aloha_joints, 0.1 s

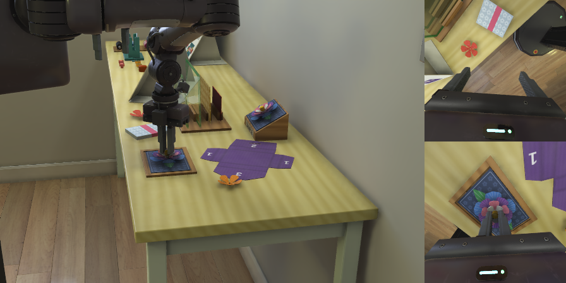R joints 89 20 -112 106 -68 -7 141, 385 -46 40, 1 0 -100, 55 -84 0, 12. L joints 140 64 -133 124 -82 18 76, 387 292 231, 0 0 -100, -93 -38 0, 102. Torso joints 739. Base. Camera -244 -1236 577, 51 78 -36, 84 -54 1
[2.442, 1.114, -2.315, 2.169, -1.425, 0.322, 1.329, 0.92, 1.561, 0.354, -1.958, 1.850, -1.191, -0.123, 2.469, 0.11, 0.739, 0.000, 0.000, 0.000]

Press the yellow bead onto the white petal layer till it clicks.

[2.441, 1.107, -2.314, 2.160, -1.425, 0.328, 1.325, 0.92, 1.538, 0.349, -1.975, 1.828, -1.169, -0.135, 2.452, 0.00, 0.738, 0.000, 0.000, 0.000]
